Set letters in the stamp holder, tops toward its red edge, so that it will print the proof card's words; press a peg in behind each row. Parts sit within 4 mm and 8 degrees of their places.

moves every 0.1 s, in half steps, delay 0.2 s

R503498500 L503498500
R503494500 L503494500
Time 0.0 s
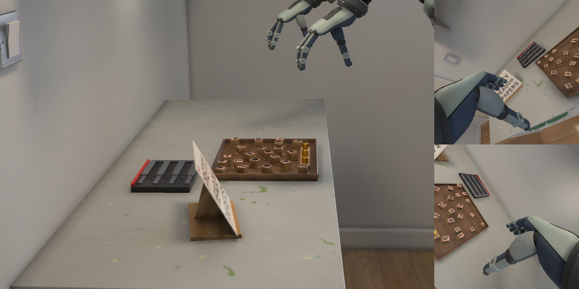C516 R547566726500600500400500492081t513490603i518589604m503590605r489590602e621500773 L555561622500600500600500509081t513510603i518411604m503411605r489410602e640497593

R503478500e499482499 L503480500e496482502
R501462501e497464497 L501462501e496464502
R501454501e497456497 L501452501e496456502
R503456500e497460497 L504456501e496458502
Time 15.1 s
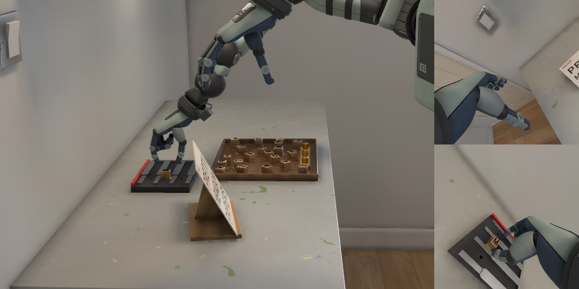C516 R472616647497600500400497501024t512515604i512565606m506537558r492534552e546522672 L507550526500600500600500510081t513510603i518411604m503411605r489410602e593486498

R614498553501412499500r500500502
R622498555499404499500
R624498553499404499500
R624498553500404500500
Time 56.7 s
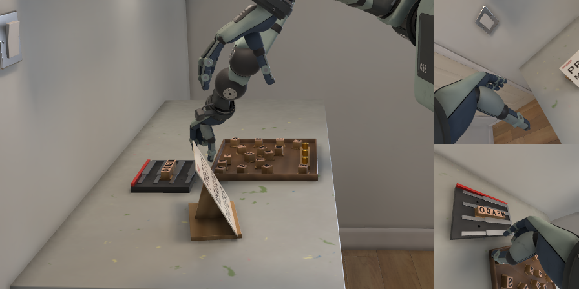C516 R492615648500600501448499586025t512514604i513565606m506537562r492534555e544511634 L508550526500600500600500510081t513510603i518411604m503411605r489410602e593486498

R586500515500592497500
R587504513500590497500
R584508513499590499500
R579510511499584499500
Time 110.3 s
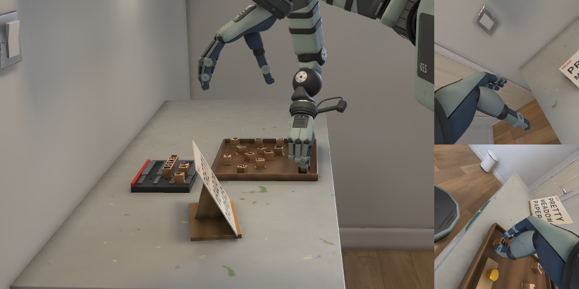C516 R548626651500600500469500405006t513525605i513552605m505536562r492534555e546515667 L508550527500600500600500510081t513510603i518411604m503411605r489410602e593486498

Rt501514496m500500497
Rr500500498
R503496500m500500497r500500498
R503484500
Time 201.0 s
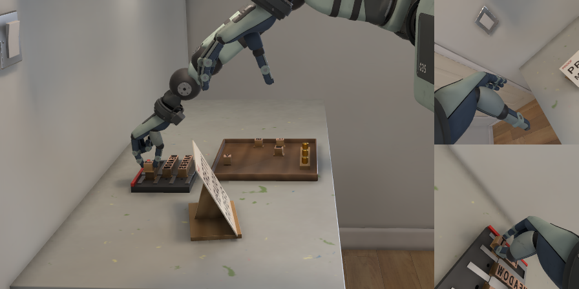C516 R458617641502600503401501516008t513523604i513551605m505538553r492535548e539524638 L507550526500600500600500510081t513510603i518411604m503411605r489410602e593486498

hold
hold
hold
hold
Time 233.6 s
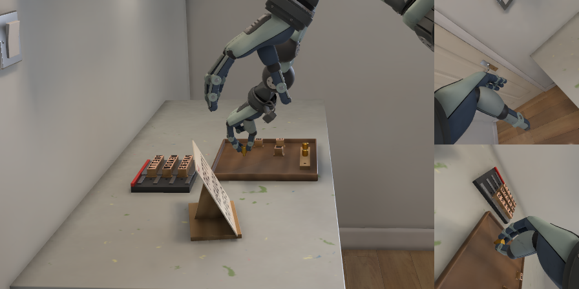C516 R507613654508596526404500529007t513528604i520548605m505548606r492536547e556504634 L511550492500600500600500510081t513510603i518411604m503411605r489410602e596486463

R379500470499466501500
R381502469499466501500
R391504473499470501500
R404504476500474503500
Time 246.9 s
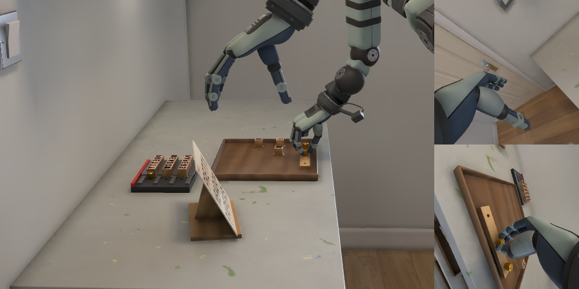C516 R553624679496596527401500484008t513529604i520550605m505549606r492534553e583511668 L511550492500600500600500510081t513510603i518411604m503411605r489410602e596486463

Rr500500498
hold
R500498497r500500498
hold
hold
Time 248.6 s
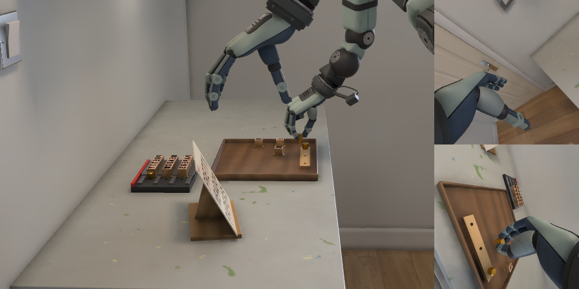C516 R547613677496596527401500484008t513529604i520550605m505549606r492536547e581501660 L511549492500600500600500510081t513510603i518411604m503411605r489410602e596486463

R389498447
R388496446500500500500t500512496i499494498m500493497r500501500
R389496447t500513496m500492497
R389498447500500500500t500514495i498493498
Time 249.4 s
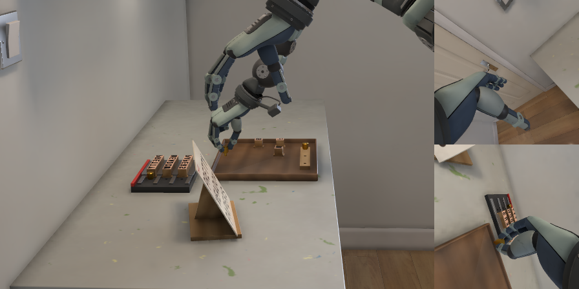C516 R496613655496596527401501484008t512529604i519549605m505549606r492537547e556506636 L511550492500600500600500510081t513510603i518411604m503411605r489410602e596486463

R398504452500500500500
R412504457
R440502471
R466502484
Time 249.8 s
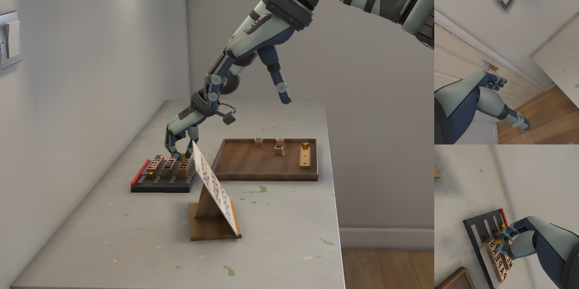C516 R476615646497596527401501484008t512529604i519549605m506549606r492537547e549513629 L511550491500600500600500510081t513510603i518411604m503411605r489410602e596486463

R485500492
R494498498
R499498499
hold
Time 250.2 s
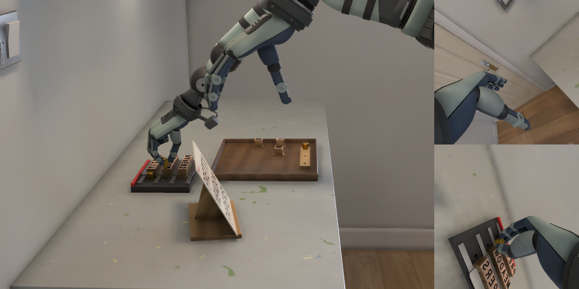C516 R469615642497596527401501484008t512529604i519549605m506549606r492537547e545519625 L511550492500600500600500510081t513510603i518411604m503411605r489410602e596486463

hold
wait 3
R503498503
hold
hold
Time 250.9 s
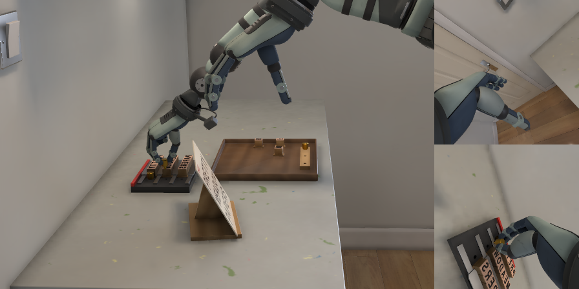C516 R468615642496596527401501484008t512529604i519549605m506549606r492537547e545520625 L511550491500600500600500510081t513510603i518411604m503411605r489410602e596486463

hold
R503504503495500503500
R505510507490500505500
R505518507
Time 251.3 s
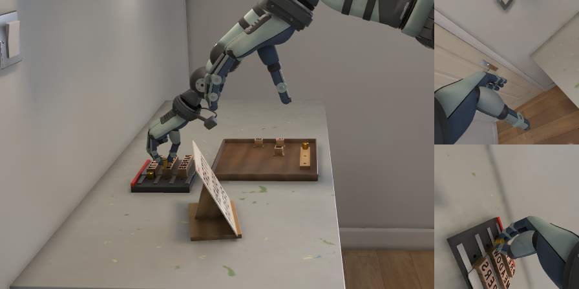C516 R468615643496596526401500484008t512529604i519549605m506549606r492537547e545520625 L511550491500600500600500510081t513510603i518411604m503411605r489410602e596486463

R503522505
R503518503
R502512504
R503506505
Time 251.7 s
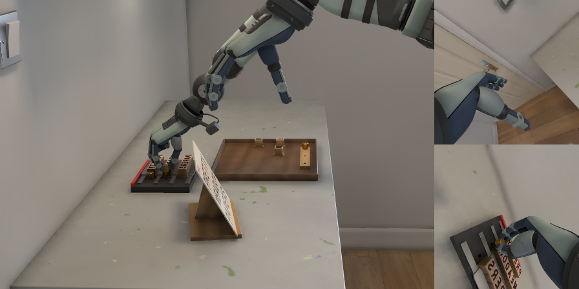C516 R469620644494597523401498484008t512529604i519549605m506549606r492537547e545523628 L511550492500600500600500510081t513510603i518411604m503411605r489410602e596486463

R503502508
R503502505
R503504503
Rt501511497i499494498m499493497
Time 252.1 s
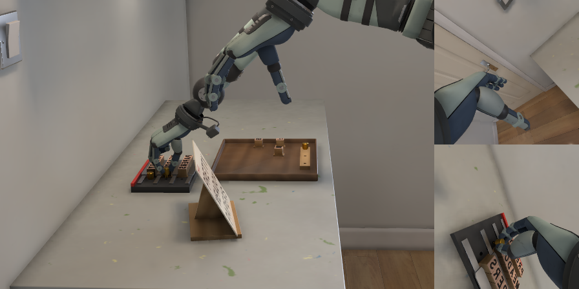C516 R469622645494597523401498484008t512529604i519549605m506549606r492537547e545525629 L511550492500600500600500510081t513510603i518411604m503411605r489410602e596486463

Rt501509497i499495498m499494497
Rt501510497m499493497
Rt501510497i500496499m500494497
hold
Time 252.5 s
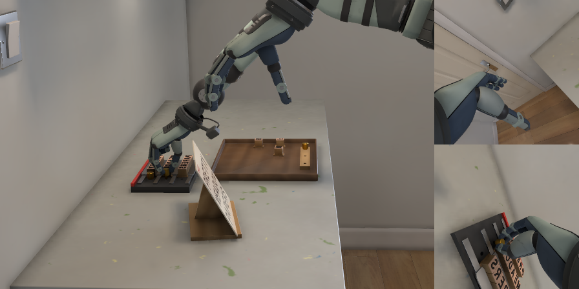C516 R469622645494597523401498484008t512528604i519549605m505548606r492537547e545525629 L511550491500600500600500510081t513510603i518411604m503411605r489410602e596486463

hold
R504502501
R504506501
R504506501
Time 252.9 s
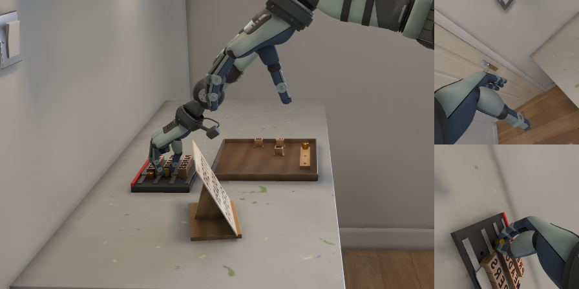C516 R469622645494597523401498484008t513529604i520549605m506548605r492537547e545525629 L511550491500600500600500510081t513510603i518411604m503411605r489410602e596486463

R504506501t500512496i498494498m499493497
Rt500513495
Rt501514495i498493497m499492497
R504504501500500500500
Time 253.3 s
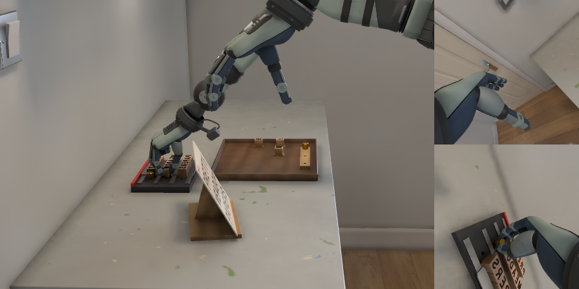C516 R469623645494597523401497484008t512529604i520549605m505548605r492537547e545526629 L511550491500600500600500510081t513510603i518411604m503411605r489410602e596486463

hold
hold
R504508504t501516494i499492497m500491496
R504510504t502519492i498490496m500490495
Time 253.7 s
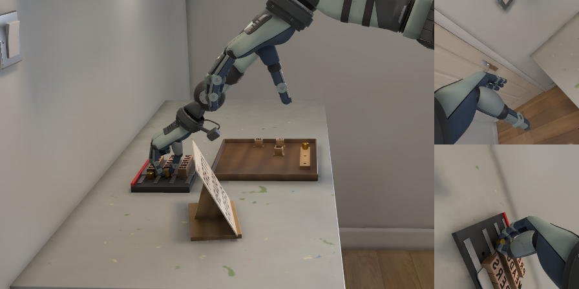C516 R469623645493597523401497484007t512529604i520549605m505548605r492537547e545526629 L511550491500600500600500510081t513510603i518411604m503411605r489410602e596486463

R507514504t502520492m500489495
R507516504
R507516504
R507516504
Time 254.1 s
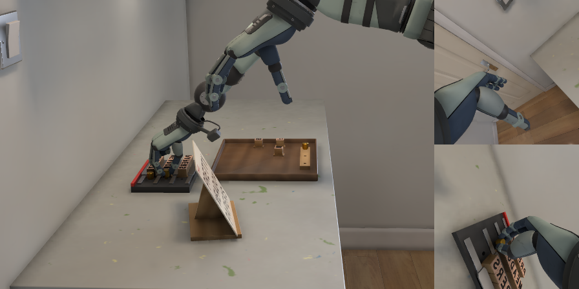C516 R469623645493597523401496484007t512529604i520549605m506548605r492537547e544527629 L511550491500600500600500510081t513510603i518411604m503411605r489410602e596486463

hold
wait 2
R509516502t503523490i498489496m498488494
R509518502t503524490
R509520505
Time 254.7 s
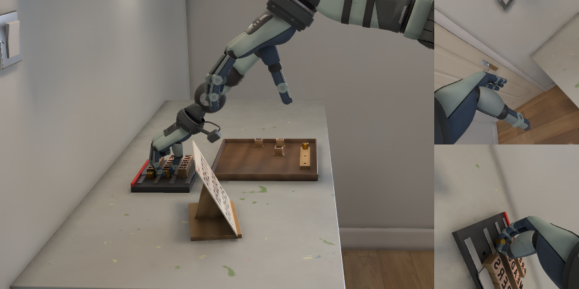C516 R469624645493597523401496484007t512529604i520549605m506548605r492537547e544527629 L511550491500600500600500510081t513510603i518411604m503411605r489410602e596486463

Ri498488495m500487494
hold
hold
R507514507
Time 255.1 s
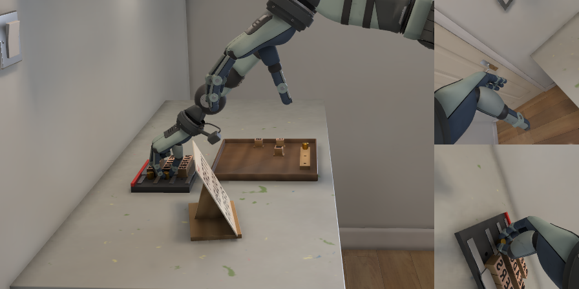C516 R469624645493597523401496484006t512530604i520549605m504548605r492537547e544528629 L511550491500600500600500510081t513510603i518411604m503411605r489410602e596486463

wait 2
R507510507t503520492i498489496m500489495
R506504505t503518493i498490496m501490495
R506502505t503516494i498491497m501491496
R506500505t502515494
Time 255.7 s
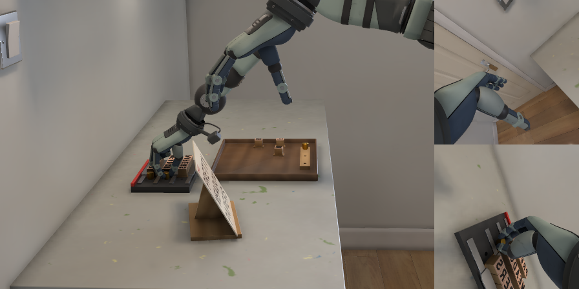C516 R469624645493597523401497484006t512530604i520549605m504548605r492537547e544527629 L511550491500600500600500510081t513510603i518411604m503411605r489410602e596486463

Rt501515495i498491497m499492497
R506502502t501514495
hold
Rt501513496i498491497
R503498500500500500500
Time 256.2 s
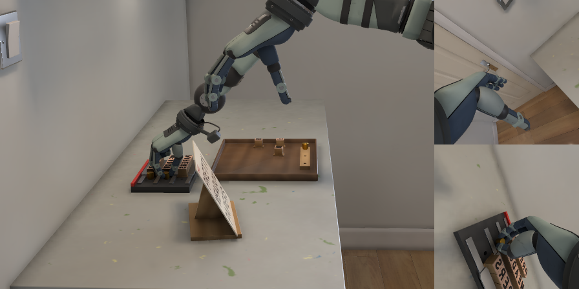C516 R469624645493597523401497484007t513530604i520550605m505549606r492537547e544527629 L511550491500600500600500510081t513510603i518411604m503411605r489410602e596486463

hold
hold
hold
R503498500
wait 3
Ri499492497
Rt500506498i499496498m500496498
Rt500499500i499500500m500500501
Ri500501500m500501500
Ri500501500
Rt500499500i500501500m500501499
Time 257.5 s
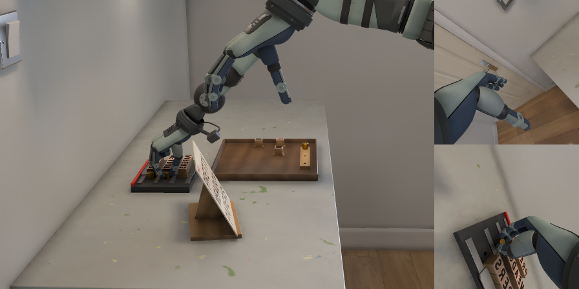C516 R469624645493597523401497484010t512528605i520550605m505549607r492537547e544527629 L511550491500600500600500510081t513510603i518411604m503411605r489410602e596486463

Rt500498500i500501500m500502500
Rt500496500i499503500m500504500
Rt500497500i499503500
hold
Ri501500500r500499503
Rt500501500i501499500m500500499r500498505
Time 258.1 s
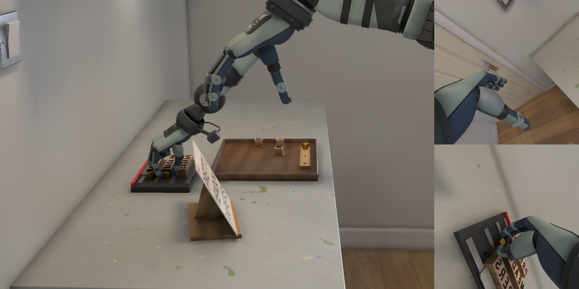C516 R469624645494597523401497484017t512524605i519554605m505554606r492537547e544527629 L511550492500600500600500510081t513510603i518411604m503411605r489410602e596486463

Rr500498505
Rr500499504
Rr500499503
Rr500499503
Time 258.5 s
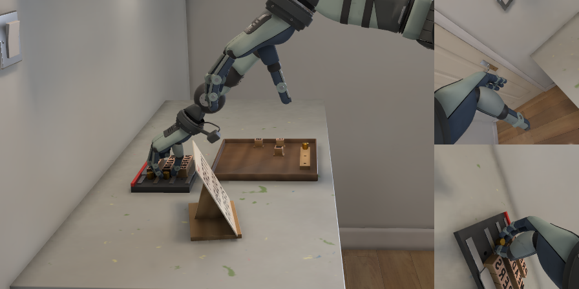C516 R469624645494597523401497484017t512525605i520554605m505554605r492534552e544527629 L511550492500600500600500510081t513510603i518411604m503411605r489410602e596486463

R503490500t500496500i500503500m500503500
R506478502t500493500i500507500m500507500r500500501
R507466504
R510458506m500504500
R526464513
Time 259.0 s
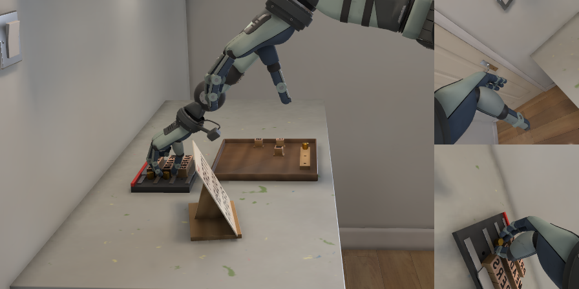C516 R469621646493597523401497484024t512521605i520558606m505558605r492533555e545523629 L511550492500600500600500510081t513510603i518411604m503411605r489410602e596486463

R550480525501500499500
R576494544
R598498558
R613498565501500499500
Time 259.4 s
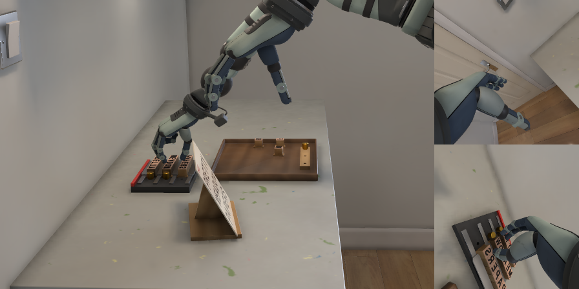C516 R477615650494597523401498484030t512518605i520561606m505561605r492534555e550515633 L511550491500600500600500510081t513510603i518411604m503411605r489410602e596486463

R617498567
R617498567503500500500
R617500567
R617500567501500499500
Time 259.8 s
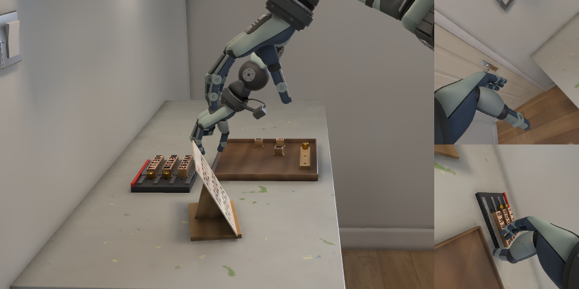C516 R501615664494597524401498484030t512518605i520561606m505561605r492534555e560507645 L511549492500600500600500510081t513510603i518411604m503411605r489410602e596486463

R617498567501500499500
R620500566
R620502566503500500500
R612506564
